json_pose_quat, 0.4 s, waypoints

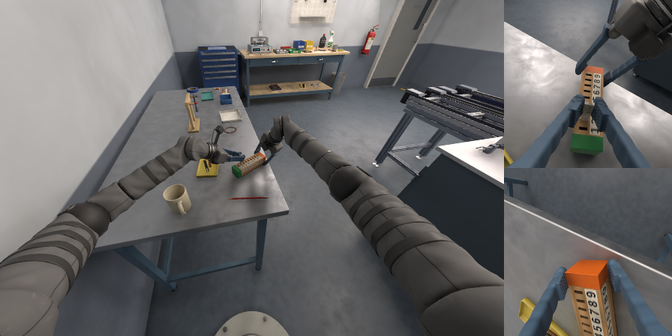R 782 -34 33, 34 29 -89, -68 -58 -45, 58. L 708 68 94, 53 -62 -57, -76 -65 0, 12. Camera 103 2 583, 73 1 -68, 2 -100 0
{"right": {"position": [0.782, -0.034, 0.033], "rotation": [0.208, -0.885, 0.405, -0.098], "gripper": 0.058}, "left": {"position": [0.708, 0.068, 0.094], "rotation": [0.193, 0.804, -0.372, 0.421], "gripper": 0.012}}

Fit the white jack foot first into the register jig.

{"right": {"position": [0.783, -0.035, 0.029], "rotation": [0.210, -0.884, 0.405, -0.100], "gripper": 0.054}, "left": {"position": [0.708, 0.068, 0.101], "gripper": 0.000}}
